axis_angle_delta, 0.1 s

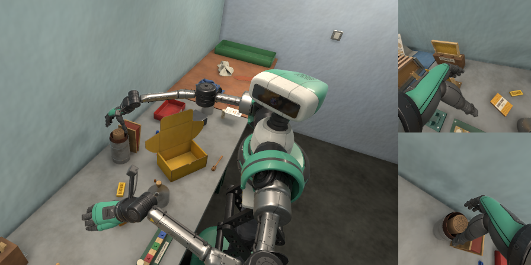R 717 -164 228, 0 1 -100, 98 -22 0, 92, tips 14 -7 125, 21 101 126, 4 101 125, -12 101 122, -28 101 104. L 506 360 338, 20 -47 -86, -92 -40 1, 96, tips 15 12 123, 21 -105 124, 4 -106 125, -13 -107 122, -29 -105 102. Base. Camera 210 807 1085, 7 -77 -63, -98 -18 10

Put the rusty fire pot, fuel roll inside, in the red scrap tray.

right position: 0.0 -0.1 -0.7; rotation: -0.13 -0.53 -0.83 0.8; gripper: 9.2; thumb: 0.0 0.0 0.0; index: 0.0 0.0 0.0; middle: 0.0 0.0 0.0; ring: 0.0 0.0 0.0; little: 0.0 0.0 0.0
left position: 0.0 0.0 0.0; gripper: 9.6; thumb: 0.0 0.0 0.0; index: 0.0 0.0 0.0; middle: 0.0 0.0 0.0; ring: 0.0 0.0 0.0; little: 0.0 0.1 0.1
base: 0.0 0.0 0.0
